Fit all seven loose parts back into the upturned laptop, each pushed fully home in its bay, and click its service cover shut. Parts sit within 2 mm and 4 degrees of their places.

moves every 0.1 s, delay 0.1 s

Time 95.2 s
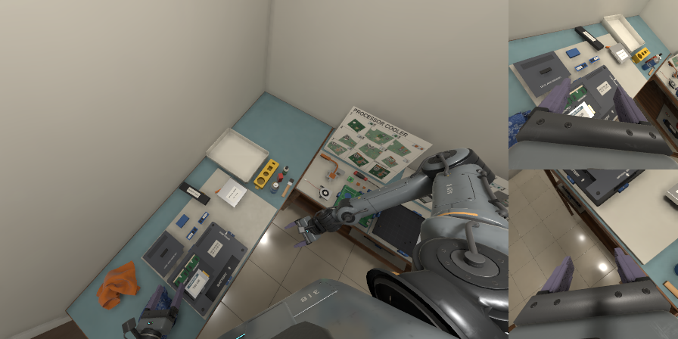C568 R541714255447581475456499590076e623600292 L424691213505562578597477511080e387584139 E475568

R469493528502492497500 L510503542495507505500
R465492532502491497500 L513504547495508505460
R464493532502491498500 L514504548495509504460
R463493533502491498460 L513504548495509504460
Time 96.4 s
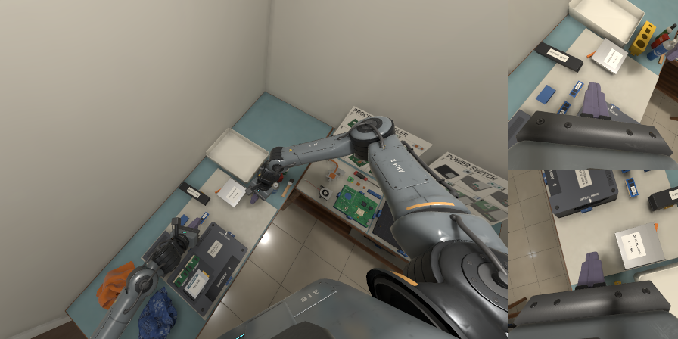C568 R496709295468587463424500565000e576600314 L440698273517578560597496478000e398624162 E475568

R481501516501495499500 L514508548496510503500
R489501511501497499500 L514509547496510503500
R496501505 L514510547496510503500
L513510548496510503500
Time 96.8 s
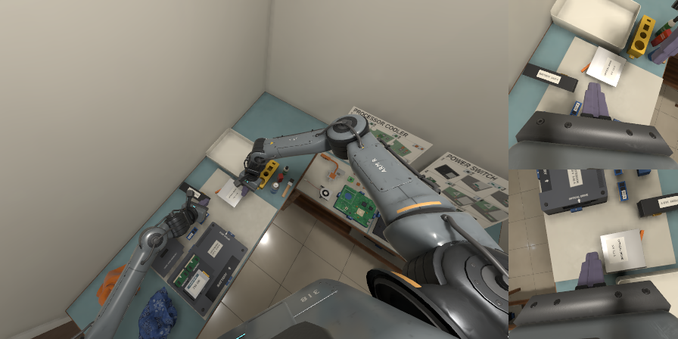C568 R487709303473588461419500558000e562599314 L447702297522583551592499461000e406634194 E475568

L513510548496510503500
L513510547496509502500
L511509542496508502500
L509508536497507502500
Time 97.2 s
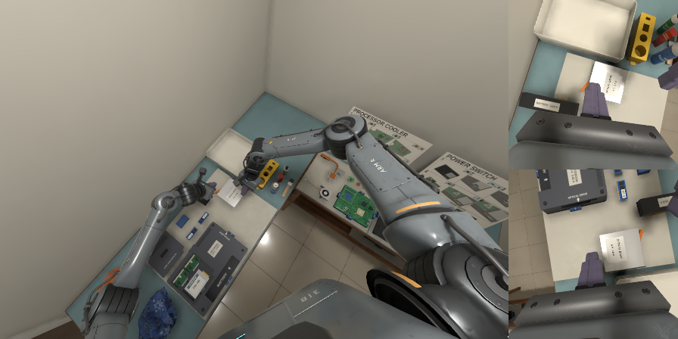C568 R487709303473588462419500558000e562599314 L452707318526587542585500448000e415631220 E475568

L506506525498505501500
L504504515499504501500
L501502506
hold
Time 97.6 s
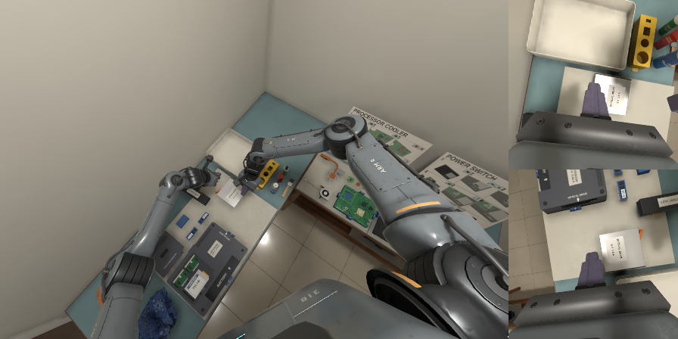C568 R487709303473588462419500558000e562599314 L455709328527588538581500442000e421628230 E475568

hold
hold
L500501501e504503499
R500505500e498504500 L500505500e504507499
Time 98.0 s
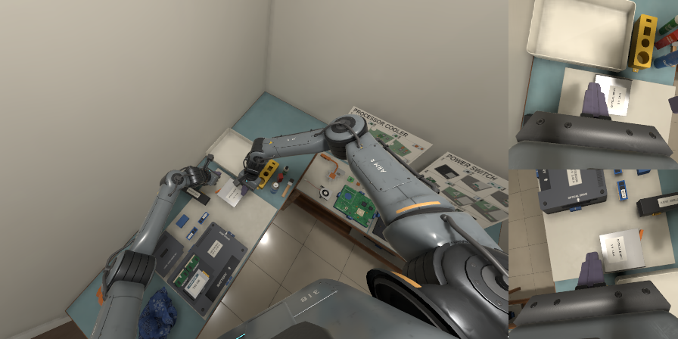C568 R487709303473588462419500558000e562599314 L455709328527588538581500442000e421628231 E475568

R500513500e498512500 L501513499e501513500
R500520499e498520500 L500520499e500518500
R500524499e498523499 L500524500e501520501
R500523500e498522499 L500524500e502520501
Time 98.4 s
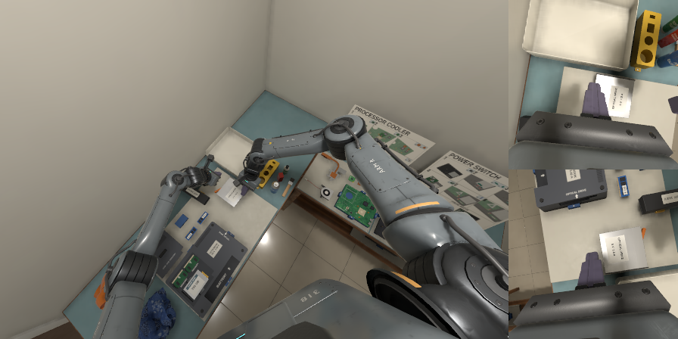C567 R487706304473588461418500557000e562596316 L455706329526588538582500443000e424625230 E475568

R500520500e499519500 L500520500e500519500
R500518501e500518500 L499518500e499519500
R500515500e501517501 L499515501e498519500
R500508500e503511502 Le498515499
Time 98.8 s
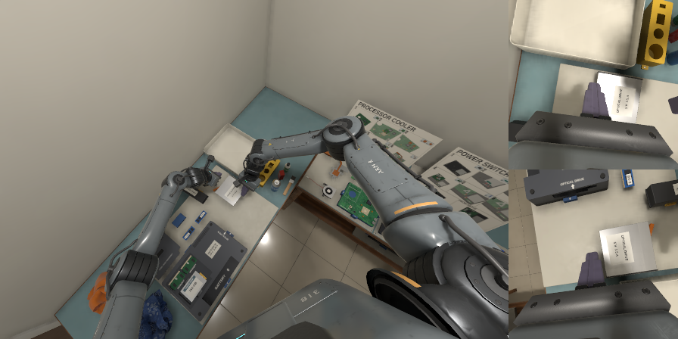C568 R488712301472588462419500559000e562601311 L456712326527588538581500441000e423629229 E475568

L500501500
hold
hold
hold
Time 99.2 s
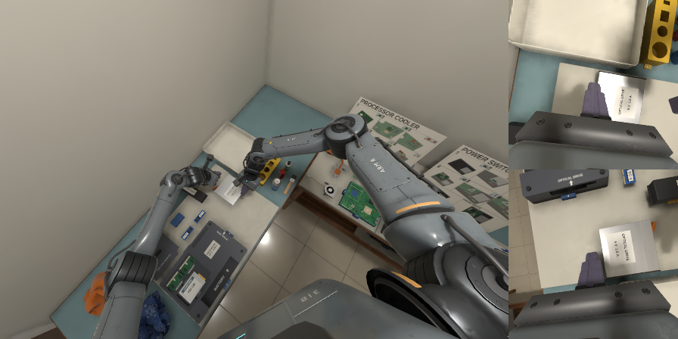C568 R486708302472588462419500558000e561598313 L454708327527588538581500442000e421628229 E475568

hold
R500500500 E513500
E540500
E574500
E604500
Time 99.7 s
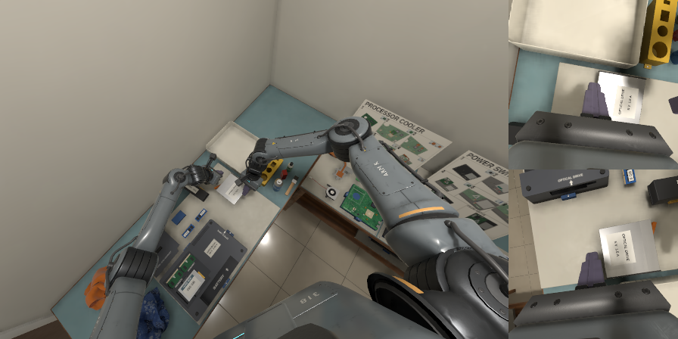C568 R485709306472588462420500560000e560598315 L454709332528588538580500440000e419628234 E478568

E623500
E628500
E616500
E590500
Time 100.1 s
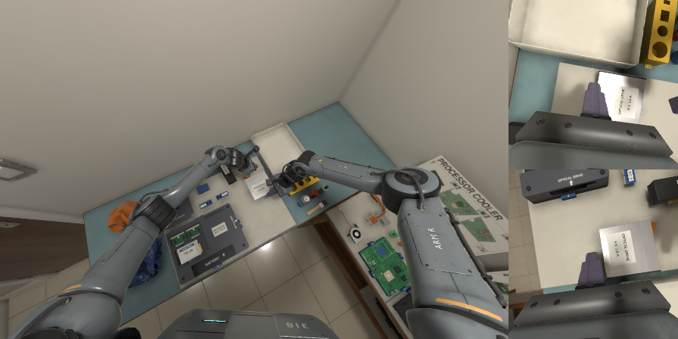C568 R519710300458588479455500589000e590599275 L503710337542588521545500411000e428629265 E507568

E555500
hold
hold
hold
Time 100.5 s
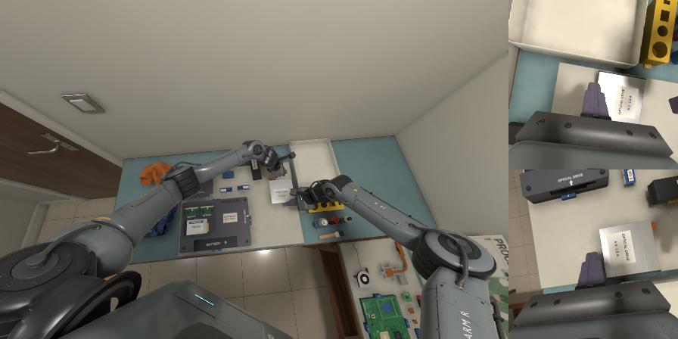C568 R543710287453588496491500600000e600599238 L541710328547588505509500400000e445629289 E524568

hold
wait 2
R500502500 L500501500
R500504500 L500503500
R499506500 L500507501
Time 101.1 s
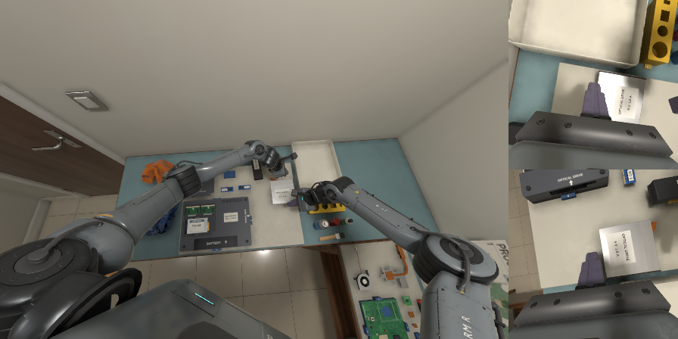C568 R544710287453588497493500600000e600600236 L543710327547588504507500400000e446629290 E525568

R499509500500499500500 L500509501
R499511500 L499511501
R499512500 L499512502
R500512500 L499511501
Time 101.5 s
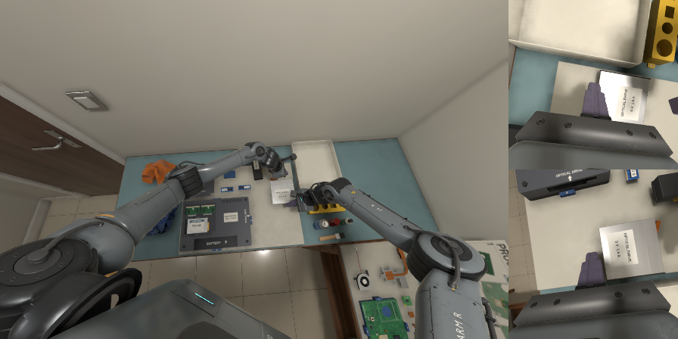C568 R543714287453588496492500600000e598602237 L543714328547588504507500400000e448629289 E525568

R500510500 L500509501500499500500
R500507500 L500507501
R499504500 L499505501
R499502500
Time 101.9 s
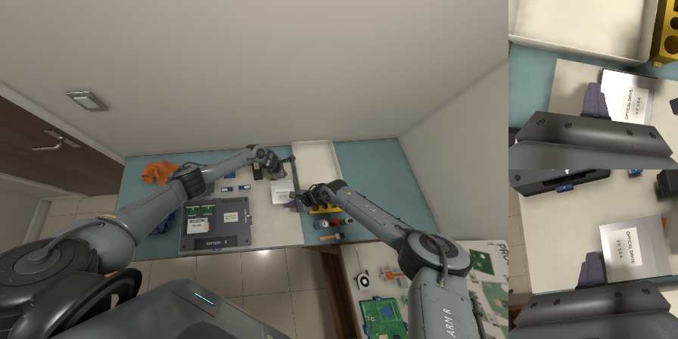C568 R543718287453588496492500600000e595605238 L543718328546588504508500400000e450629289 E525568

L500501500
hold
hold
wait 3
R500502500 L500502500
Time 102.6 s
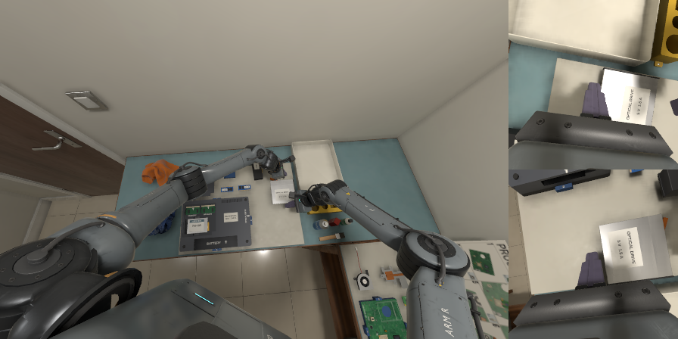C568 R543719287453588496492500600000e595605238 L543719328546588504508500400000e451629289 E525568

R501505500 L500505500
R500509500 L500508499
R500512500 L499511499
R500513500 L499513500499501500500
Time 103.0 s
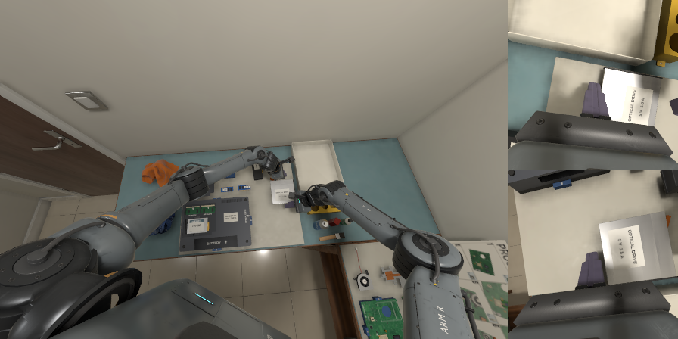C568 R543722287453588496492500600000e594606238 L543721328546588504508500400000e452629288 E525568

R500513500 L500513500
R500512501 L501511500
R500511501 L499511499
R500508502 L500508498
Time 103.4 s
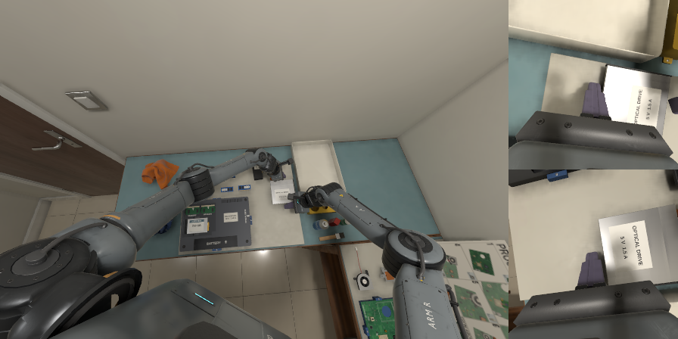C568 R543727287453588496492500600000e590610239 L542727328547588503507499400000e457628287 E525568

R500505503 L500505497
R500502505 L501502496
R499500506 L500501495e494501500
R500500506 L500500495e493502501
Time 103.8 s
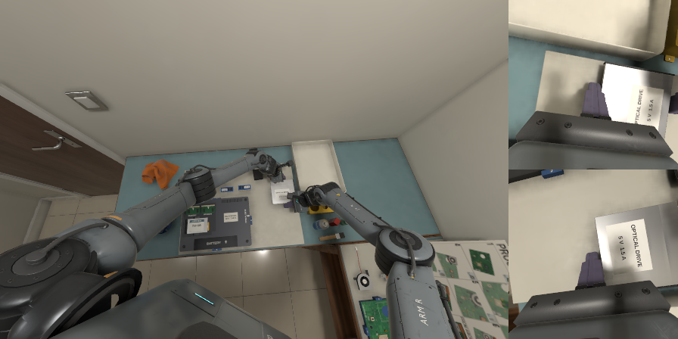C568 R543729289453588496492500600000e586612240 L543729326547588503507499400000e458629287 E525568

R500500506 L500499495e494502500
R500500505 L501500494500500500500
R499500505
L501501494
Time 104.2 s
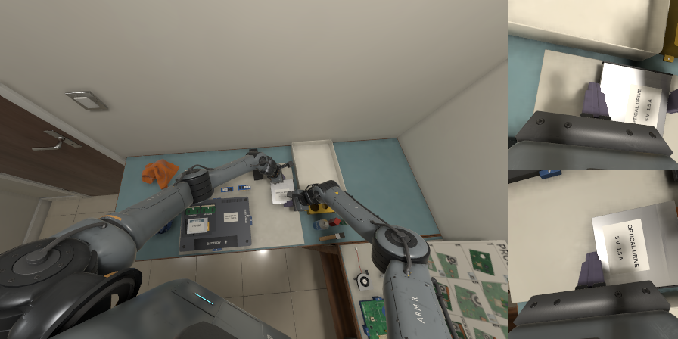C568 R543729289453588495492501600000e585612241 L542729326546588504508501400000e456629287 E525568

hold
hold
hold
R500498505 L501500494
R500496505 L501498494
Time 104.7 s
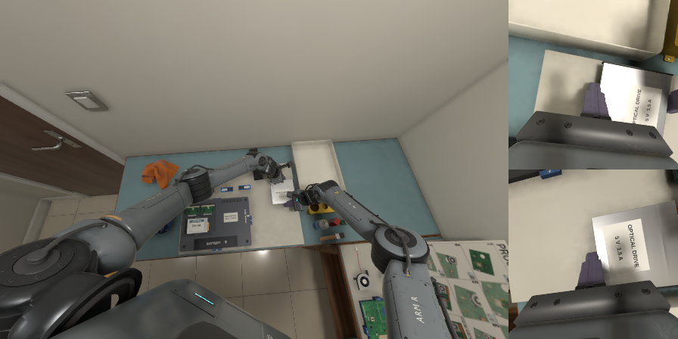C568 R543729289453588495492501600000e585612241 L542728326546588504508501400000e455630287 E525568

R500492506 L501494494
R499488506 L501491494
R498485505 L501488493
R497483502 L499486491
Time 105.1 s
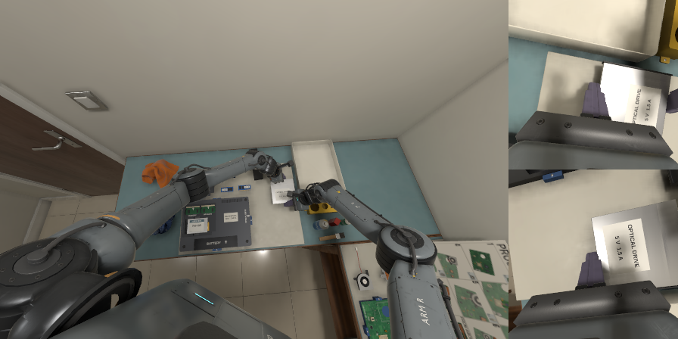C568 R543725289453588495492501600000e588609241 L542724325546589505508501400000e451630288 E525568

R494484499 L495488487
R489487494 L491491483
R484492488 L486495477
R481496484 L483499473
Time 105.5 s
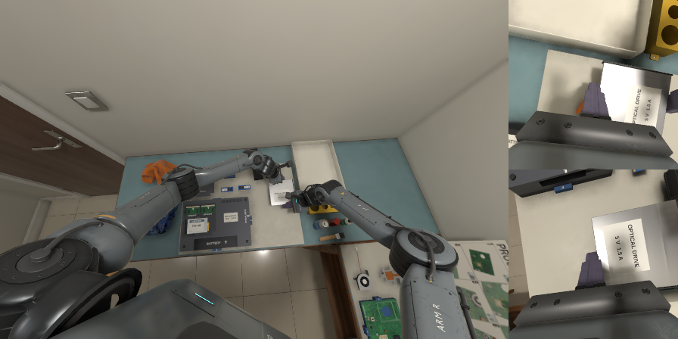C568 R539721284454589495492501600000e593606238 L538720321546589504508501400000e441632288 E525568

R479497482 L481501471
R478497482 L480501471
R478497483 L480500472
R478498482501501501500 L480501471
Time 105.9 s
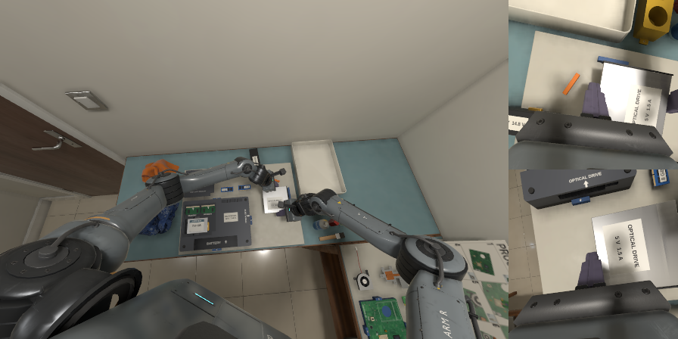C568 R529720274454589495492501600000e596608234 L529720311546589504508501400000e428635285 E525568

R478498482 L480501471e473506487
R479498482 L481501471
R480499483 L482502472
R482501485 L484504475
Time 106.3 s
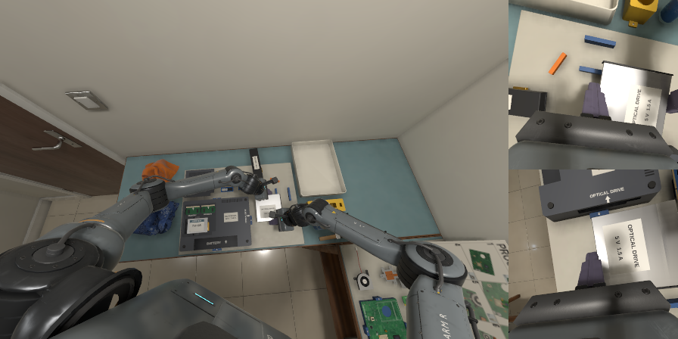C568 R521721265454588495492502600000e597610232 L521720302546589504508501400000e419636281 E525568

R486504490 L487507480
R490507495 L491510484
R494510500 L496512489
R498510503 L499512492
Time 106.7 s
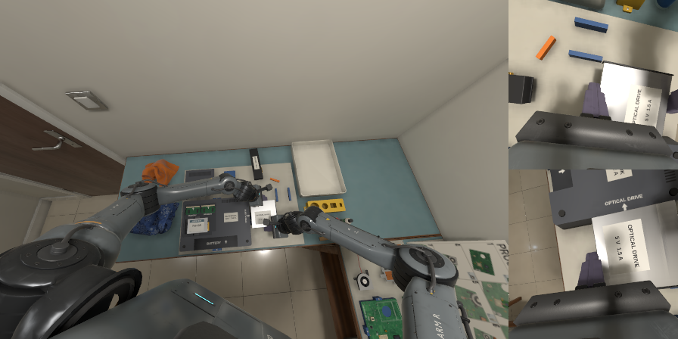C568 R516724259453588495492502600000e596613230 L515723296546589504508501400000e412637278 E525568

R499507505 L501509494
R500504505 L501506495
L501504495
R500499505
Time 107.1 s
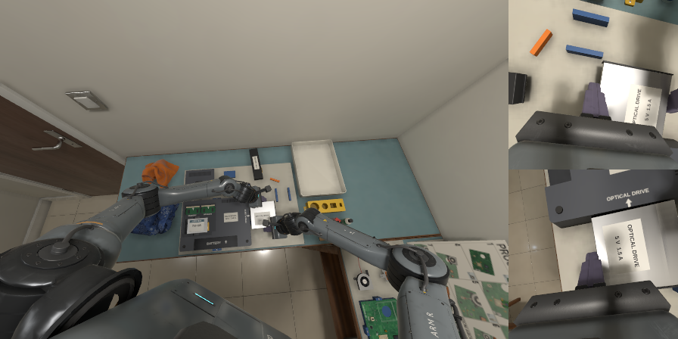C568 R516727259453588495492501600000e594615230 L515727295546589504508500400000e413637277 E525568

hold
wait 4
R499500506 L502502495
R499502506501501500500 L502504495499502500500
R500502505501502500500 L502504494
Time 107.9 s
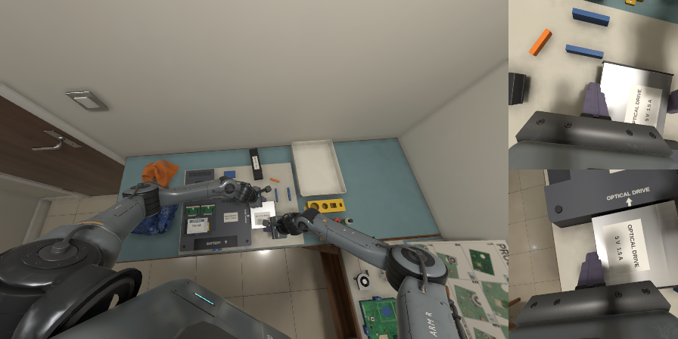C568 R516728259453588495492502600000e594615230 L515727295546589504508501400000e413638277 E525568

R500502505 L502504494498502499500
R497501505 L499503494
R493499505 L495501495
R489498505 L490501495
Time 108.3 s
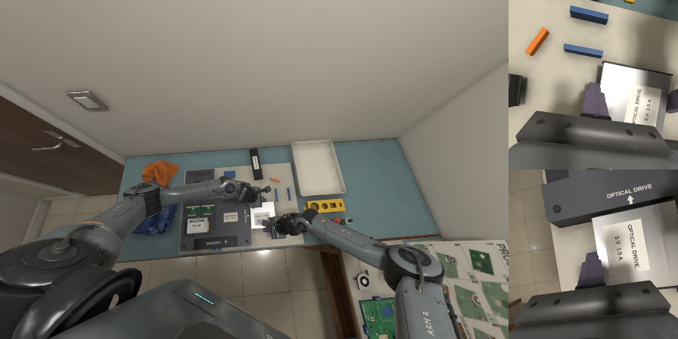C568 R515729259453588495493502600000e593617230 L515728295547588503507500400000e413638277 E525568

R487498504 L488501494499501500500
R483498504501501501500 L486501493
R478499504 L480501493
R480500504 L481500493
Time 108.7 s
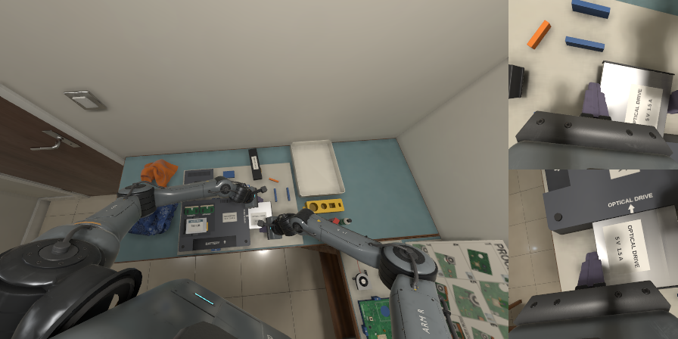C568 R508729258453588495493502600000e589618232 L508729295547588503507500400000e407636276 E525568

R488499504 L489500494
R491498504 L493500494
R491499505 L492500494
R494499505 L495500494
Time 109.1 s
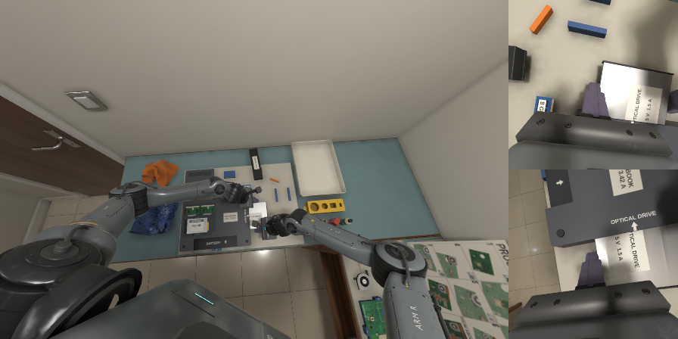C568 R504729258453588495493502600000e587619232 L504729294547588503507500400000e405635276 E525568

hold
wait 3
R500498504 L501500496
R500498502 L501500497
R500498498 L500499500
